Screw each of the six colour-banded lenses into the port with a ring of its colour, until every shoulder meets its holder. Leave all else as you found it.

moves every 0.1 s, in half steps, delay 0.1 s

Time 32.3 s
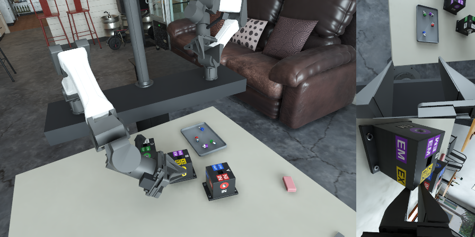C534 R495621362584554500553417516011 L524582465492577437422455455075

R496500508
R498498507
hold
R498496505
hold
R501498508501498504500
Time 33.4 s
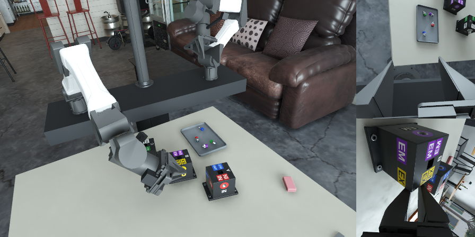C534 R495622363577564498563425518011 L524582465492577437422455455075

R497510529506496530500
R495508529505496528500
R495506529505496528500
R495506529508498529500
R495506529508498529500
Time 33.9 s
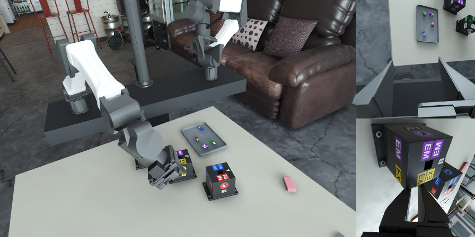C534 R495623363561579494578441521011 L524582465492577437422455455075

R493506530506496530500
R493504523505496526500
R495494493497502516500
R498486465489508504500
R502484463487506498500
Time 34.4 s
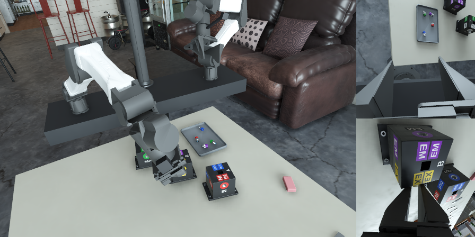C534 R494623362547588491587455521011 L524582465492577437422455455075

R505484465486504496500
hold
hold
R499494490500502500500
R498496501506498500500
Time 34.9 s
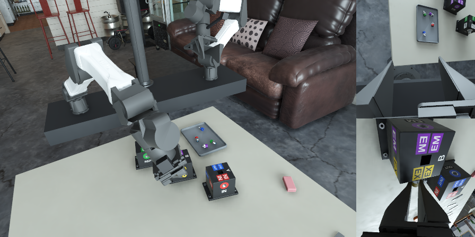C534 R495622360548587488587455522011 L524582465492577437422455456075

R498496501506498494500
R499498498505500485500
R500502500504502482500
R501498502504500480500
R501490504503498478500
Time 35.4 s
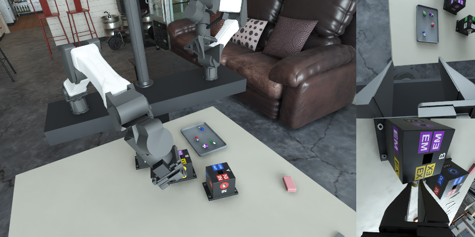C534 R495622360555583492583447520011 L524582465492577437422455455075

R503486501503498478500
R501486497503500473500
R502488495505500471500
R499490498506500468500
R499490503505498471500
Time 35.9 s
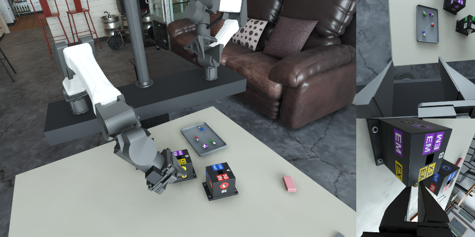C534 R495622360571570496570430518011 L524582465492577437422455455075

R496488508505498471500
R498488507505498471500
R500488506504500480500
R502490506501500491500
R501490508
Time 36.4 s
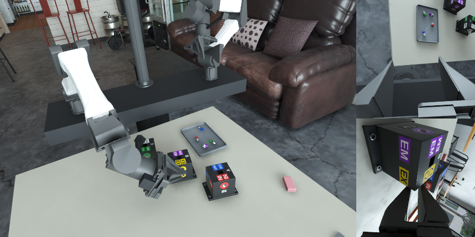C534 R495622362584555499554417515011 L524582465492577437422455455075

R498494507
R498494507502500499500
hold
R498494505502500499500
R499492504
hold
R500494506503500501500
R499498509503498509500
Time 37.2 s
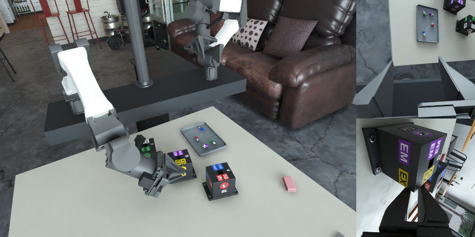C534 R495622363584554499554417516011 L524582465492577437422455455075

R499504515503498520500
R498506520503496527500
R496508525505496528500
R497508527506496530500
R497508527508496529500
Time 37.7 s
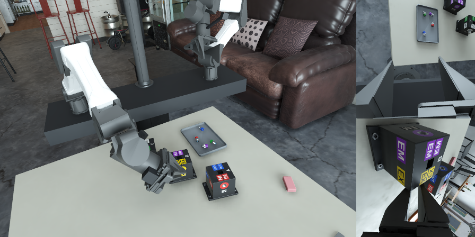C534 R495622363574567497567428518011 L524582465492577437422455455075

R495506529507496527500
R493506530505496528500
R493506528506498530500
R493506528507498532500
R493506528506498530500
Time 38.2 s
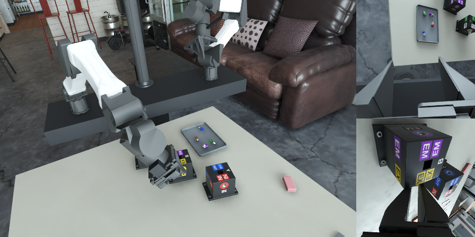C534 R495622363558581493580444520011 L524582465492577437422455455075

R491504522504498528500
R495496493495500517500
R499488462487504505500
R504486463487504498500
R505484465
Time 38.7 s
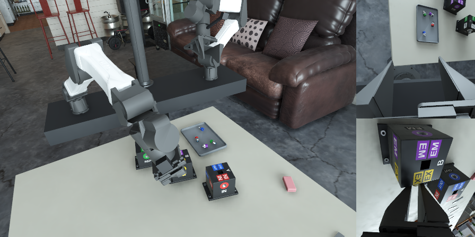C534 R494623362547588491587456520011 L524582465492577437422455456075

hold
hold
R504490480491502499500
R501494496496500499510
R498496494496500501500
R497496492
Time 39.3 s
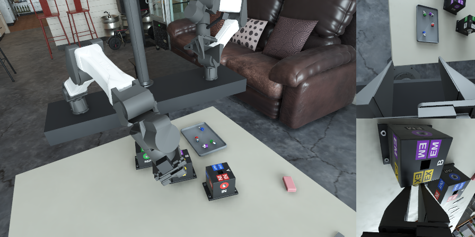C534 R494622362547588492587455521021 L524582465492577437422455455075

hold
R498498494499500498500
R499496496505496485500
R503492501513490470500
R499498504519488464500
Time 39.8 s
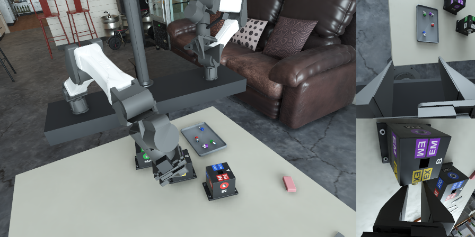C534 R495622362550586493585452521021 L524582465492577437422455455075

R499502504521488463500
R501498504520488461500
R501502504521488463495
R502512506515492478500
R507520508508496493500
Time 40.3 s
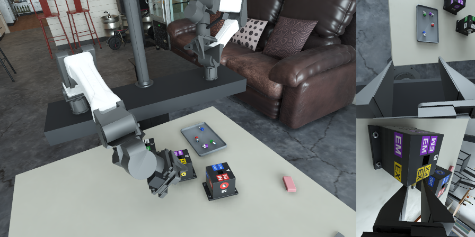C534 R494622363574566512564425518017 L524582465492577437422455455075

R508524504501500502500
R508534504502502506500
R508542504501502508500
R508552504501502510500
R508560506
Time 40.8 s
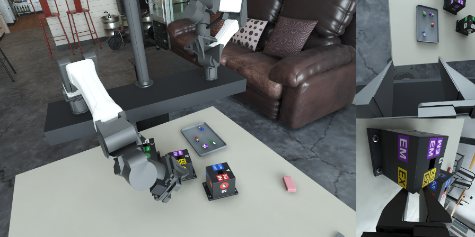C534 R497625364575564515562423516016 L524582465492577437422455456075

R511558507
R516524509501500504500
R521484512502498495500
R523458511502496487500
R521444512500492483500
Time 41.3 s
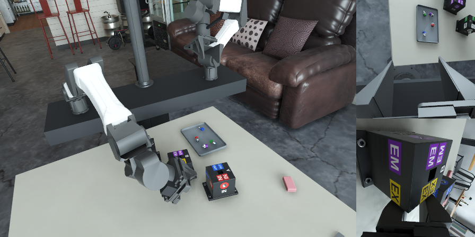C534 R502627365576562516560422516016 L524582465492577437422455455075

R516436509500492483500
R509430507
R502426506
R497422503
R495420504
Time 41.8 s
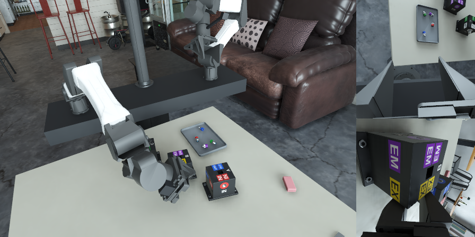C534 R500625365577561517559421516016 L524582465492577437422455455075

R492426501499496485500
R487460494497498492500
R482496490496502501500
R480522492499504509500
R480540496501506515500
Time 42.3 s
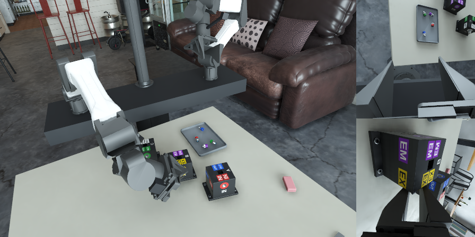C534 R495624364576563516561422516016 L524582465492577437422455455075

R485548499501506516500
R491554499
R496560499
R500568500
R503570501
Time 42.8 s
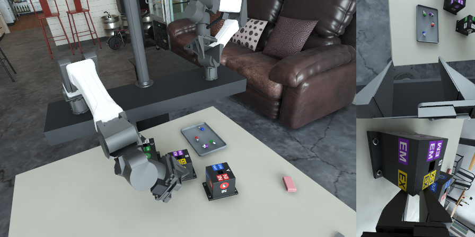C534 R497626364575564516562423515016 L524582465492577437422455456075

R507562502
R516524503500502506500
R525482506500498494500
R525458506500496487500
R520444510500492483500
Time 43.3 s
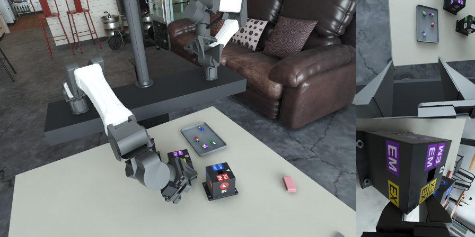C534 R502627365576563516561422516016 L524582465492577437422455456075

R516436509
R509430507500494483500
R505424507
R500420506
R495418504
